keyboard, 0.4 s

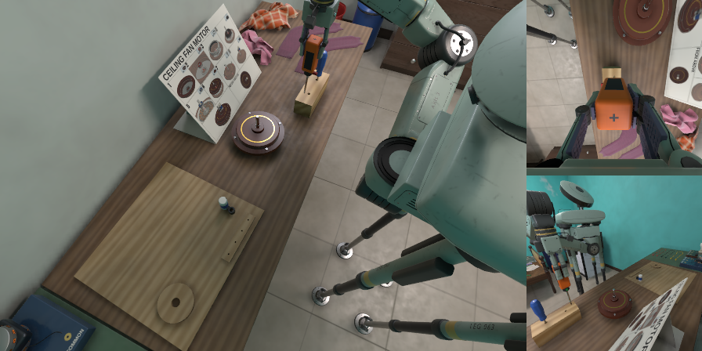R 151 542 733, -1 100 0, -88 -1 47, 42. Base. Camera 1602, -1 88 47, 100 1 0

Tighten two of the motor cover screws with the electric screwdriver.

> a63 f13 s65 x10
